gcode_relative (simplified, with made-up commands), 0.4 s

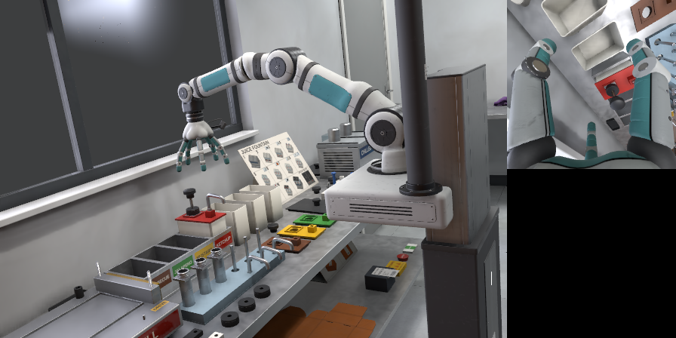R 763 -25 302, 0 0 -100, -12 99 0, 158, tips 0 -88 147, 83 -27 147, 52 72 147, -51 71 147, -84 -27 147. Base. Camera -367 1190 616, 59 -78 -21, -81 -57 -14

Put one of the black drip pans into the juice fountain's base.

G91 G1 X0.0 Y0.0 Z0.0 A0.0 B0.0 C0.0 S113.4
M100 (thumb) 0.0 19.5 2.8
M100 (index) -20.9 6.6 2.7
M100 (middle) -3.6 -4.9 1.0
M100 (ring) 14.4 -20.3 2.7
M100 (little) 5.3 1.9 1.0
